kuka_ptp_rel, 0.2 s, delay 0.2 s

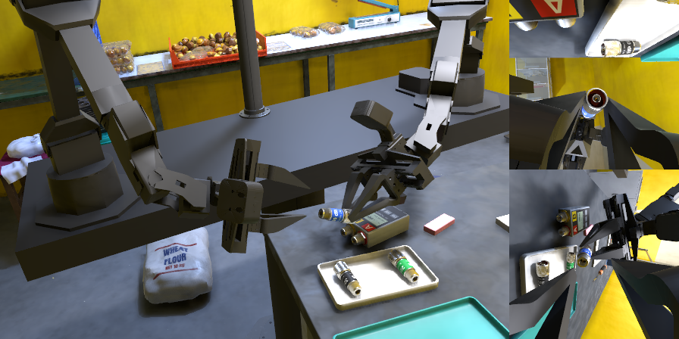R joints 16 19 119 93 59 -66, 422 -183 924, 11 93 -36, -31 38 87, 38. L joints 49 47 73 97 27 -133, 432 -108 886, 17 -90 -40, 94 3 34, 20. Camera 900 -416 1245, -84 30 -45, 38 92 -10

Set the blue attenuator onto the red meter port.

R: PTP_REL {A1 2.23, A2 2.67, A3 -1.26, A4 3.38, A5 -1.52, A6 -2.45}
R: GRIP(38.1)
L: PTP_REL {A1 0.00, A2 0.00, A3 0.00, A4 0.17, A5 0.00, A6 -0.21}
L: GRIP(15.1)
